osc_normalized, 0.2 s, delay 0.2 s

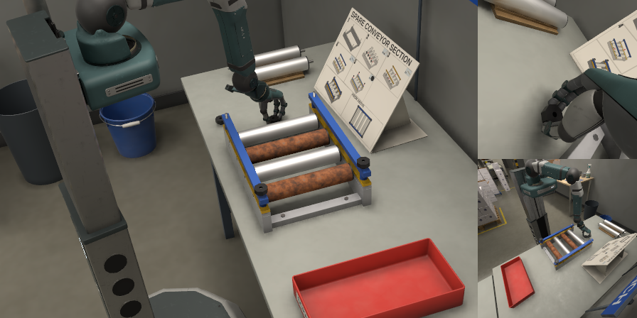R 546 188 22, 0 0 -100, 94 33 0, 27, tips 15 25 124, 24 66 125, 6 67 125. Base. Camera -205 -1425 1220, 28 75 -60, 89 -44 -12

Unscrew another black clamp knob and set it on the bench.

[0.000, 0.000, 0.000, 0.000, 0.000, 0.000, 0.20, -0.001, -0.030, -0.003, 0.002, 0.041, -0.004, 0.000, 0.041, -0.004, 0.000, 0.000, 0.000]
